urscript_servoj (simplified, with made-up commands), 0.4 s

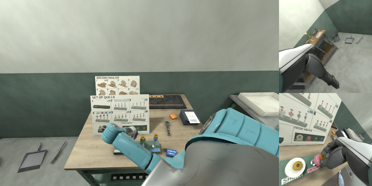R joints 8 0 -14 103 -37 -115 93, 365 -270 939, 0 0 -100, -5 -100 0, 12, tips 15 34 123, 24 61 125, 6 61 124. L joints 38 119 -38 135 71 -57 71, 330 461 1231, 1 0 -100, -87 -50 -1, 96, tips 15 12 123, 21 -106 124, 4 -106 125. Torso joints 470. Base. Head -46 36. Camera 86 -63 1542, 56 -58 -59, -72 -70 0
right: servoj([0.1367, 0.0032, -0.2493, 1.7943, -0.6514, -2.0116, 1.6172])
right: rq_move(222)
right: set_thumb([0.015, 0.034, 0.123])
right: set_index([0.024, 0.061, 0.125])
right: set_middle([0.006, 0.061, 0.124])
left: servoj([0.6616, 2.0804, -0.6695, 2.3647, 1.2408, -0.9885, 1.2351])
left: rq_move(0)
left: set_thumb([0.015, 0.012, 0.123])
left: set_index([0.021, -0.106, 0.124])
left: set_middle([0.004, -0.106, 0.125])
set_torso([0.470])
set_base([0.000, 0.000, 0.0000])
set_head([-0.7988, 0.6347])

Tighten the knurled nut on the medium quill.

right: servoj([0.1243, 0.0169, -0.2621, 1.8127, -0.6413, -1.9954, 1.5907])
right: rq_move(227)
right: set_index([0.024, 0.062, 0.125])
set_base([0.000, 0.000, 0.0001])
set_head([-0.7963, 0.6352])
